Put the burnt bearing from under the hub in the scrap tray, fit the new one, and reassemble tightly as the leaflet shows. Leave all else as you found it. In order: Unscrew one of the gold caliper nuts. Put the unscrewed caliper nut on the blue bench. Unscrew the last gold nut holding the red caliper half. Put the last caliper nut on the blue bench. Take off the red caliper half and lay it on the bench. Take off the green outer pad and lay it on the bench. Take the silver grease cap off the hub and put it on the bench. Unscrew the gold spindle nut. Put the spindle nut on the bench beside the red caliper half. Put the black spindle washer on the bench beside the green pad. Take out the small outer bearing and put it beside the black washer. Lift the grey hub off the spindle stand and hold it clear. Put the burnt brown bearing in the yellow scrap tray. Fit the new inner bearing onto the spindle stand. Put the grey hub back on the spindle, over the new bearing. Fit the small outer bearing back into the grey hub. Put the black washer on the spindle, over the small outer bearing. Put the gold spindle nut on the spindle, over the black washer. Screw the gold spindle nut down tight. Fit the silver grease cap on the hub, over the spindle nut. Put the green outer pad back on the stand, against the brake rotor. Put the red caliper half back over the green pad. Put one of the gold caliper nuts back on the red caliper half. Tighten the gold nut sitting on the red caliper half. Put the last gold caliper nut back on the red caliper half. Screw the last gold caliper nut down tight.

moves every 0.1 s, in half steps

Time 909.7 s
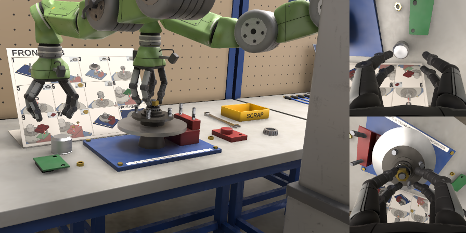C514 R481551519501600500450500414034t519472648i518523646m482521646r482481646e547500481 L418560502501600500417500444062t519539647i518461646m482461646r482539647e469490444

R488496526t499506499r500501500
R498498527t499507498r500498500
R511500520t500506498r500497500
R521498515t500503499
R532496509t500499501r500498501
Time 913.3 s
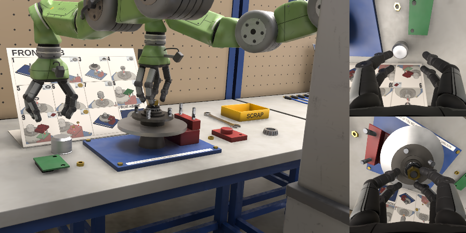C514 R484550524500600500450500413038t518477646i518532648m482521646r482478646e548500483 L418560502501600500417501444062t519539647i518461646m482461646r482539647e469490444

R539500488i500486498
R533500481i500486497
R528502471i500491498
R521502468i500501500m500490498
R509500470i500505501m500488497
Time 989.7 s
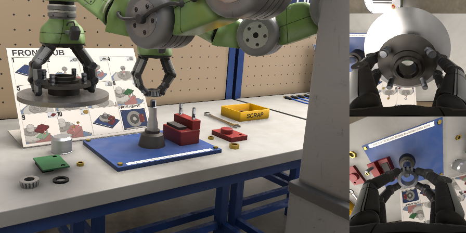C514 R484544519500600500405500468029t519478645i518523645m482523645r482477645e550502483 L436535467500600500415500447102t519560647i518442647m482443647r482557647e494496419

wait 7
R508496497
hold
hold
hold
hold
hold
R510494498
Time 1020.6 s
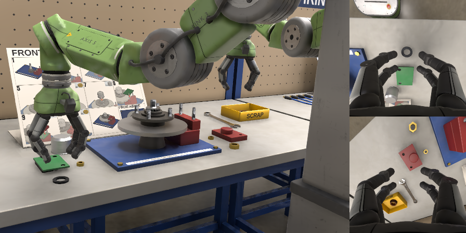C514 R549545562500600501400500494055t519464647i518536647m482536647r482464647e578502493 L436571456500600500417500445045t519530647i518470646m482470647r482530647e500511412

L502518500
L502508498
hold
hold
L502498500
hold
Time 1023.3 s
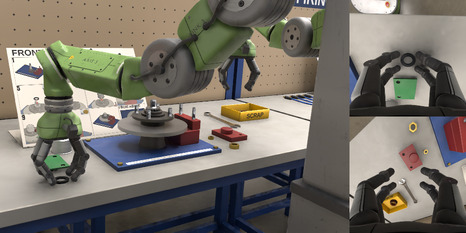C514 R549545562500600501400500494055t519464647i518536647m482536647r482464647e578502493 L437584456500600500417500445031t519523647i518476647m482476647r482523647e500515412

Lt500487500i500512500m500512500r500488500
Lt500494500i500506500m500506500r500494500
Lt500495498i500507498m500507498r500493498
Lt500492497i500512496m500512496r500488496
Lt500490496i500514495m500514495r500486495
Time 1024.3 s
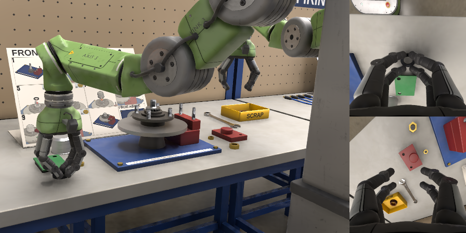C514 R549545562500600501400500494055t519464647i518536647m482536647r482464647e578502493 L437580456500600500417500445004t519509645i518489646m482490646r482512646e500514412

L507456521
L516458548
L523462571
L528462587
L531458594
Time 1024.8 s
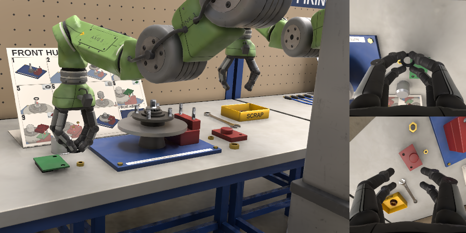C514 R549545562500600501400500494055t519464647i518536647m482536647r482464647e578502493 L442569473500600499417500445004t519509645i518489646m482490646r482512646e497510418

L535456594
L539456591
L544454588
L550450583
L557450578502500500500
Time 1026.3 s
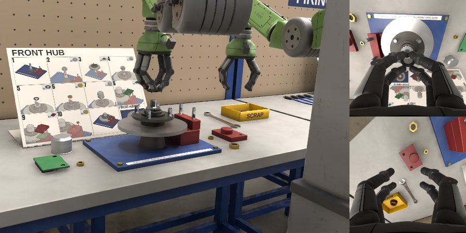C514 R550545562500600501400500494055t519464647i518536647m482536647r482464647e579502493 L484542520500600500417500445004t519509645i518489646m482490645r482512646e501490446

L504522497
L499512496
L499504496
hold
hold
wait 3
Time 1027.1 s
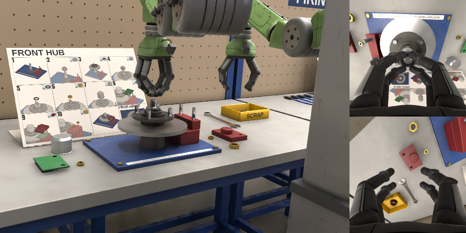C514 R550545562500600501400500494055t519464647i518536647m482536647r482464647e579502493 L484544520500600500417500445004t519509645i518489646m482490645r482512646e501492445

hold
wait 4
L502506498
L502512498
L502514498
L500514498e498514502
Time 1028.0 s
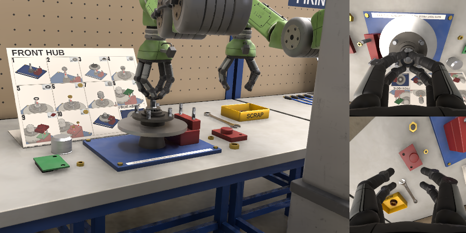C514 R550545562500600501400500494055t519464647i518536647m482536647r482464647e579502493 L484547520500600500417500445004t519509645i518489646m482490645r482512646e501493445

L499516496
L499518496
L500516498
L502514498
L502510498
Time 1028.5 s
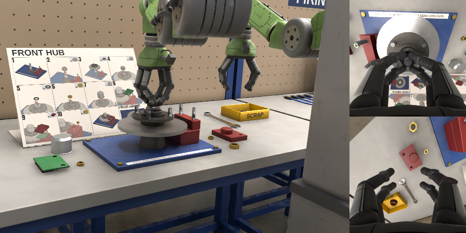C514 R550545562500600501400500494055t519464647i518536647m482536647r482464647e579503493 L484551520500600500417500445004t519509645i518489646m482490645r482512646e501496445

L500508498
hold
L499500496
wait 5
L499500496
hold
hold
hold
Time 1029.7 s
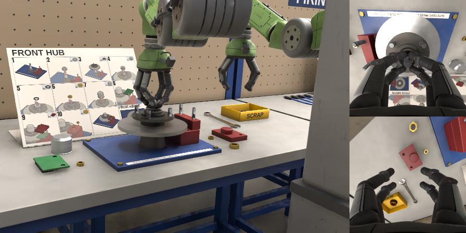C514 R550545562500600501400500494055t519464647i518536647m482536647r482464647e578503493 L484553520500600500417500445004t519509645i518489646m482490645r482512646e501496445

R498508488t500505500i500495500m500495500r500505500 Lt499496498i500508496m500508496r500491496e500490502
R496520476 Lt499504500i500500499m500499499r500499498
R496538460500498500500t500505500i500495500m500495500r500505500 Lt499512501i500491500m500490500r500508500
R494552446t500505500i500495500m500495500r500505500 Lt499514502i500487502m500487502r500511501
R490562435500496500500t500505500i500495500m500495500r500505500 Li500488502m500488502r500512502
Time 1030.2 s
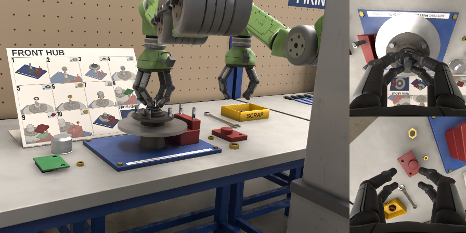C514 R549552555500600500400500493044t519470647i518530647m482531647r482470647e580508486 L484553520500600500417500445020t518519646i518483646m482483646r482517646e501495445

R489566431t500504499i500495499m500495499r500505499 Lr500507501
R489566431500498500500t500509498i500486497m500487497r500513497 Li500498500
R490562437500498502500t500501500i500499500m500499500r500501500e518522449 Lm500499500
R492552447500496502500t500498501e516516459 Le498494502
R493540459
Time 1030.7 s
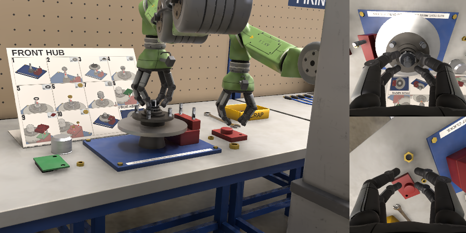C514 R546569538500600501401500490032t519476646i518524646m482524646r482476646e585516472 L484552520500600500417500445031t518523647i518477647m482476647r482524647e501494445

R497528470
R497514482 L502496498
R498506490 L502484498
L500470498
L500450498e499482506
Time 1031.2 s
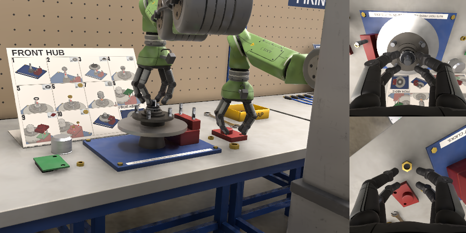C514 R545573534500600501401500490036t519474647i518526647m482527647r482474647e587518469 L484549520500600500417500445031t518523647i518477647m482476647r482524647e501493445

L499438496e497478507
L491446491500498500500
L477464483500494500500
L455486469500486500500
L434500456500482500500
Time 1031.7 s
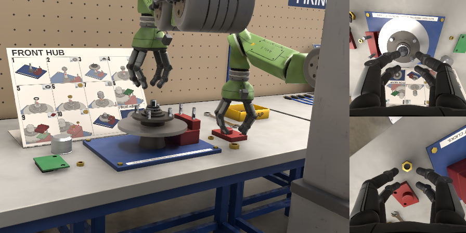C514 R545573534499600501401499490036t519474647i518526647m482527647r482474647e587517469 L479538517500600501419500441031t518523647i518477647m482476647r482524647e500489443

L421510446498478500500
L414510441498476500500
L411510439500476500500
L411512439500476500500
L413512439500474500500
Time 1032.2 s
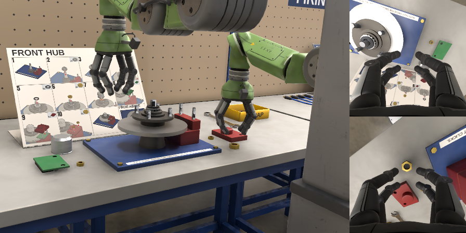C514 R545573534499600501401499490036t519474647i518526647m482527647r482474647e587517469 L456542502501600501434501425031t518523647i518477647m482476647r482524647e493491435

L414512441498474502500
L416510444498478502500
L423508447498480502500
L434508454500482502500
L450506463500484502500e479508495
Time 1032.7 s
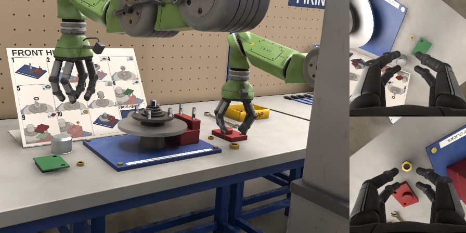C514 R545573534499600501401499490036t519474647i518526647m482527647r482474647e587517469 L435545488500600500451501413031t518523647i518477647m482476647r482524647e487492431

Re498502502 L466502475500490500500e484508499
L479500485500494500500
L493500491
L499500496
hold
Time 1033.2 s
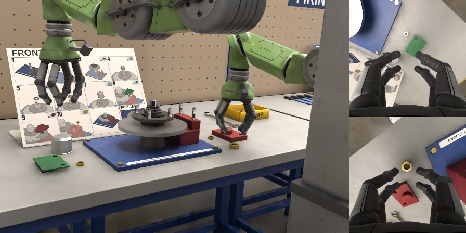C514 R545573534499600501401500490036t519474647i518526647m482527647r482474647e587518469 L430545484501600500455501411031t518523647i518477647m482476647r482524647e484493430

hold
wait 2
R502500500
R501502504 L502498500
hold
hold
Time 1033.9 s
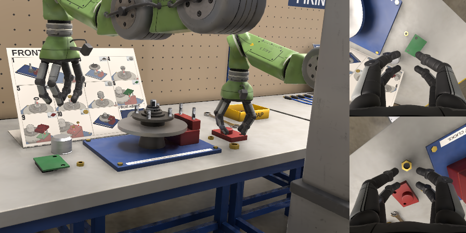C514 R545574535499600501401500490036t519474647i518526647m482527647r482474647e586518469 L430545484501600500455501411031t518523647i518477647m482476647r482524647e484493430

hold
R502510502500498498500
R505524503
R503536504
R502540502
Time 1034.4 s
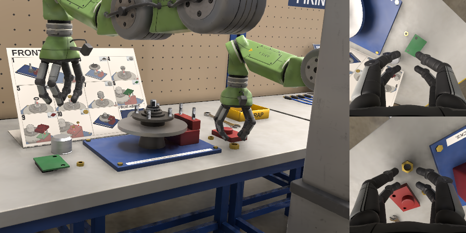C514 R545579536501600500401501489036t519474647i518526647m482527647r482474647e586519470 L430545484501600500455501411031t518523647i518477647m482476647r482524647e484493430

R502532500
R504522497
R502508498
R502502498
hold
hold
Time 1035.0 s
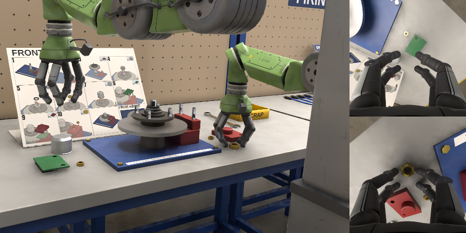C514 R545584536500600500401500489036t519474647i518526647m482527647r482474647e586520470 L430545484501600500455501411031t518523647i518477647m482476647r482524647e484493430

Rt500503500i500497500m500497500r500503500
Rt500509500i500491500m500492500r500508500
Rt500512500i500488500m500488500r500512500
Rt500504499i500495499m500495499r500505499
Rt500508497i500488496m500489496r500512496
Rt500514493i500478490m500482492r500518492
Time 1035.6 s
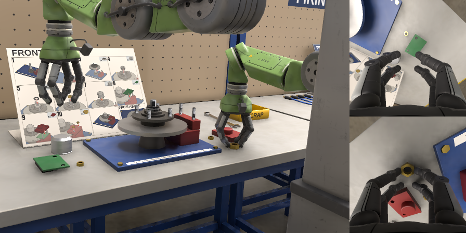C514 R545584536500600500401500489023t519480647i518520647m482516645r482484646e586520470 L430545484501600500455501411031t518523647i518477647m482476647r482524647e484493430

Rt500517493i500475489m500480491r500520491
Rt500519493i500474489m500484493r500515493
Rm500489495
hold
hold
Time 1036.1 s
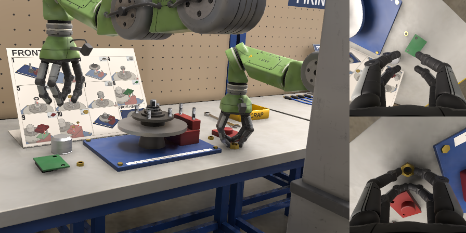C514 R545584536500600500401500489021t519482647i518519646m482506642r482495642e586520470 L430545484501600500455501411031t518523647i518477647m482476647r482524647e484493430

R502484498
R502466498
R500440500
R500416498498500500500
R496400499498498500500
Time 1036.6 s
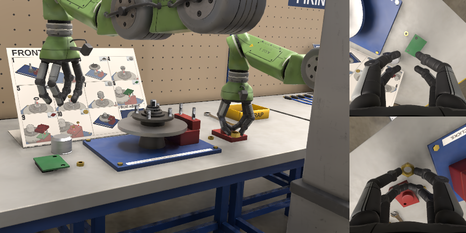C514 R545572536500600500401500489021t519482647i518519646m482506642r482495642e586517470 L430545484501600500455501411031t518523647i518477647m482476647r482524647e484493430

R489396496498496500500
R464408491500490498500
R439426487500482498500
R414448483498474500500
R402462481498468500500
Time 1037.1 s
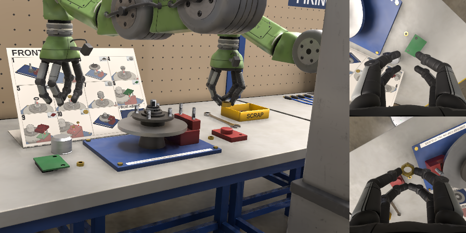C514 R533550533500600500403500476021t519482647i518519646m482506642r482495642e580508475 L430545484500600500455501411031t518523647i518477647m482476647r482524647e484493430

R396470480500468500500
R396470480500468500500
R395470478498468502500
R397470478500466502500
R399470477500468502500
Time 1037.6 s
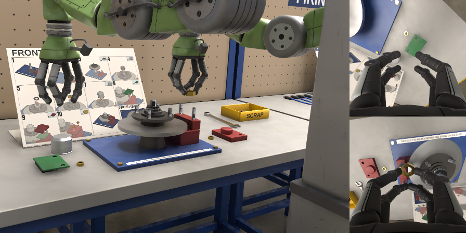C514 R505543528501600500414501448021t519482647i518519646m482506642r482495642e563501482 L430545484500600500455500411031t518523647i518477647m482476647r482524647e484493430

R400470479500468502500
R410476482500472502500
R427484485500476502500
R450504490501484504500 L504498499
R468522493501490504500
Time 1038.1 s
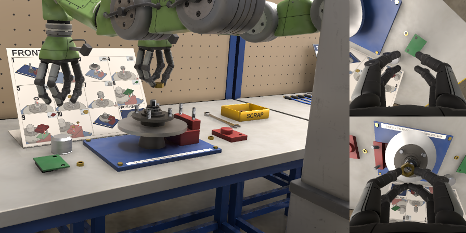C514 R483539523501600500428501430021t519482647i518519646m482506642r482495642e547494485 L429545484501600500455501411031t518523647i518477647m482476647r482524647e484493430

R487530496500494502500
R498524500
R504512501
Re502498502
hold
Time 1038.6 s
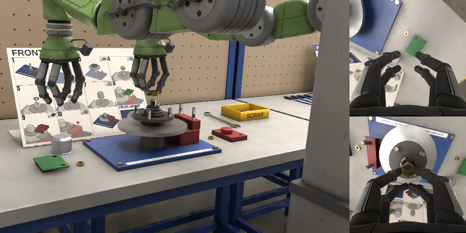C514 R481544523501600500430501428021t519482647i518519646m482506642r482495642e547496485 L430545484501600500455501411031t518523647i518477647m482476647r482524647e484493430

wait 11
R504498499
hold
hold
hold
R504504499498500502500
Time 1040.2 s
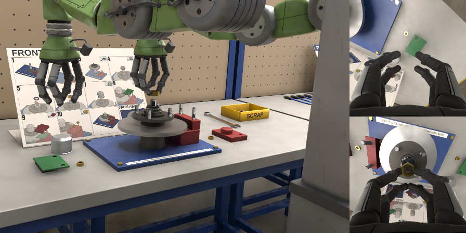C514 R481544523500600500430501428021t519482647i518519646m482506642r482495642e547496485 L430545484501600500455501411031t518523647i518477647m482476647r482524647e484493430

R502510502498502502500
R502510502
R502508502
R504510501
R504512499
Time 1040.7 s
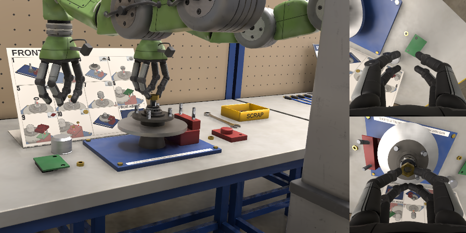C514 R481547524500600500430500429021t519482647i518519646m482506642r482495642e547498486 L430545484501600500455501411031t518523647i518477647m482476647r482524647e484493430

R504510497
R502508500
R502512500
R504512499500502500500
R506508501500516500500
